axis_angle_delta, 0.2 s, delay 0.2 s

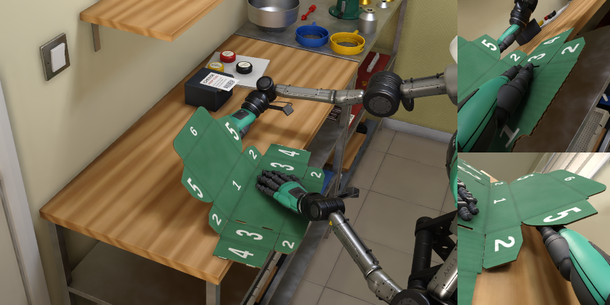R 676 -115 834, 13 39 -91, 39 82 41, 28, tips 54 105 74, 27 141 100, 4 153 102, -18 145 97, -39 121 88. L 480 -9 789, 26 -28 -92, -72 58 -38, 31, tips 55 -104 74, 27 -144 96, 4 -155 100, -18 -147 95, -40 -124 84. Base. Camera 253 1206 1863, 25 -77 -59, -95 -32 2

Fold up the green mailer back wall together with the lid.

right position: -3.7 0.2 2.3; rotation: -0.28 0.02 0.96 12.8; gripper: 2.9; thumb: 0.4 -0.1 -0.1; index: 0.0 0.2 -0.3; middle: 0.0 0.0 0.0; ring: 0.0 -0.1 0.0; little: -0.1 0.1 -0.2
left position: -0.4 0.2 -1.4; rotation: 0.45 0.89 -0.02 3.9; gripper: 1.6; thumb: 0.0 0.0 0.0; index: 0.0 0.5 0.5; middle: 0.0 1.0 1.0; ring: 0.2 1.0 1.0; little: -0.1 -0.2 -0.5
base: 0.0 0.0 0.0
